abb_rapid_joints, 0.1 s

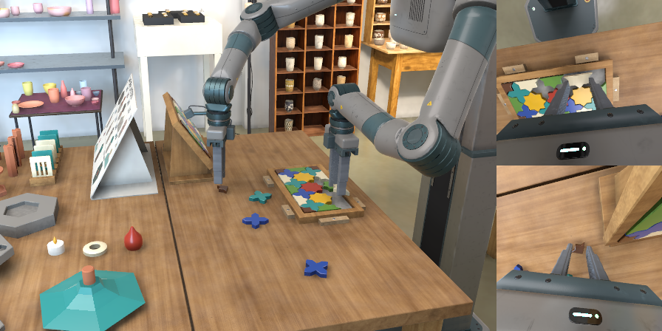R joints 67 15 -103 69 -105 66 -100, 641 -73 46, 0 0 -100, -35 -94 0, 35. L joints 33 28 -81 122 37 -97 85, 334 80 53, 0 0 -100, 1 100 0, 48. Torso joints 908. Base. Camera 893 1299 683, -22 -89 -40, -97 24 1
T_ROB_R: MoveAbsJ [67.4,14.7,-102.8,68.7,-105.4,65.5,-99.5], vmax, fine, tool0;
T_ROB_R: g_MoveTo 34.7;
T_ROB_L: MoveAbsJ [32.7,28.4,-81.2,122.0,36.7,-97.2,85.4], vmax, fine, tool0;
T_ROB_L: g_MoveTo 48.4;
Set_torso [908.5];
Set_base [0.0,0.0,0.0];

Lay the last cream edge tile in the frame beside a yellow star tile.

T_ROB_R: MoveAbsJ [67.1,14.6,-102.8,68.2,-105.4,65.4,-99.5], vmax, fine, tool0;
T_ROB_L: MoveAbsJ [32.6,28.4,-81.2,121.8,36.6,-97.1,85.3], vmax, fine, tool0;
T_ROB_L: g_MoveTo 38.5;
Set_base [0.1,0.1,0.0];
